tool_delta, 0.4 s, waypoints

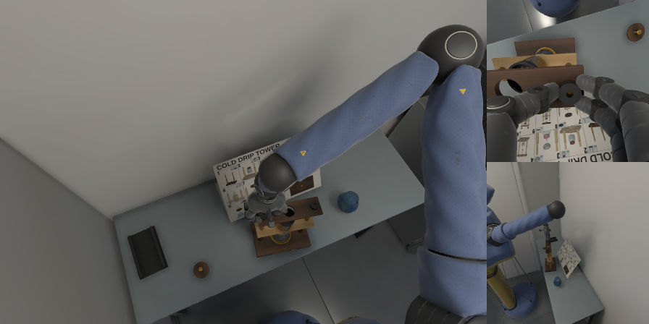R 57 986 315, 0 100 0, -100 0 -7, 19, tips 0 -21 176, 15 20 177, -15 20 177. Base. Camera 1342, -1 89 46, 100 1 0

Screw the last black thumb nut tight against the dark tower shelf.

R501502498500500576485t500515494i500490496m500489496 B500500500
